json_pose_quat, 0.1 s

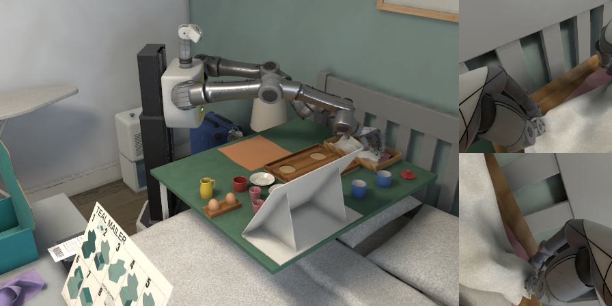R 946 -316 49, 49 -26 -83, 69 70 19, 0, tips 18 48 132, 26 61 135, 6 61 134, -11 57 131. L 839 -166 49, 26 -30 -92, -91 -39 -13, 0, tips 19 -52 131, 22 -65 136, 6 -58 134, -11 -56 132. Base. Camera 449 -2114 978, -8 88 -47, 100 8 -1
{"right": {"position": [0.946, -0.316, 0.049], "rotation": [0.291, 0.385, 0.876, -0.021], "gripper": 0.000, "thumb": [0.018, 0.048, 0.132], "index": [0.026, 0.061, 0.135], "middle": [0.006, 0.061, 0.134], "ring": [-0.011, 0.057, 0.131]}, "left": {"position": [0.839, -0.166, 0.049], "rotation": [0.051, 0.809, -0.551, 0.197], "gripper": 0.000, "thumb": [0.019, -0.052, 0.131], "index": [0.022, -0.065, 0.136], "middle": [0.006, -0.058, 0.134], "ring": [-0.011, -0.056, 0.132]}, "base": [0.000, 0.000, 0.000]}

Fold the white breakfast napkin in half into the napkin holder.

{"right": {"position": [0.948, -0.312, 0.059], "rotation": [0.287, 0.385, 0.877, -0.004], "thumb": [0.019, 0.061, 0.126], "index": [0.023, 0.052, 0.131], "middle": [0.006, 0.057, 0.133], "ring": [-0.011, 0.058, 0.131]}, "left": {"thumb": [0.022, -0.080, 0.114], "index": [0.021, -0.040, 0.125], "middle": [0.006, -0.049, 0.129], "ring": [-0.011, -0.057, 0.132]}}
